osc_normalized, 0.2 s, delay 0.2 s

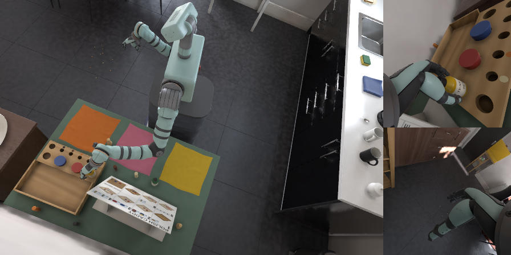R 379 -252 921, -16 0 -99, 99 0 -16, 81, tips 13 -10 103, 18 89 104, 3 90 105. L 357 603 882, -2 2 -100, -62 -79 0, 54, tips 13 -6 104, 17 -72 106, 3 -73 105. Base. Camera 4 854 2214, -9 -44 -89, -97 -17 19

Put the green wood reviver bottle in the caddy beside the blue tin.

[0.000, 0.000, 0.000, 0.000, 0.000, 0.000, -1.00, 0.000, 0.000, 0.000, 0.000, 0.000, 0.000, 0.000, 0.000, 0.000, -0.040, -0.006, 0.219, -0.008, -0.006, 0.007, -0.49, 0.000, 0.000, 0.000, 0.000, 0.000, 0.000, 0.000, 0.000, 0.000, 0.000, 0.000, 0.000]
